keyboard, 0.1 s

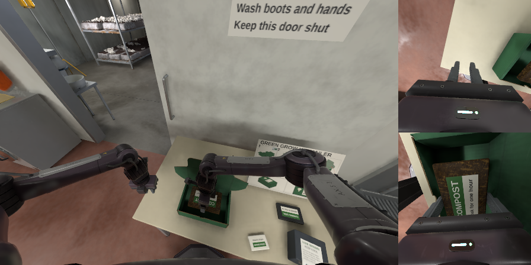R 32 719 239, 0 100 0, 24 0 97, 100. L -247 678 265, 0 100 0, 100 0 0, 24. Base. Head 0 45. Camera 819, 0 71 71, 100 0 0

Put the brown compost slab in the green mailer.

R> f16 x6
